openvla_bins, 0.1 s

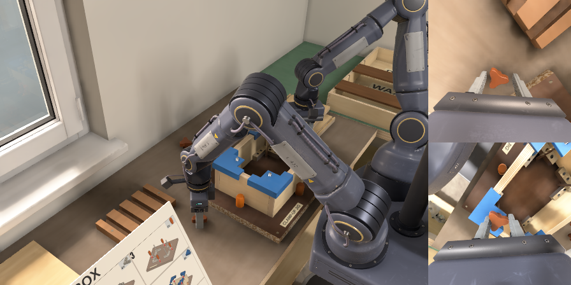R 266 -15 1296, -1 80 60, -99 8 -12, 39. L -44 214 1211, 0 80 60, -7 -60 80, 57. Base. Camera 908, 1 -80 -60

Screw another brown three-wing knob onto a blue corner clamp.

128 128 128 128 128 128 57 128 128 128 128 128 128 57 128 128 128
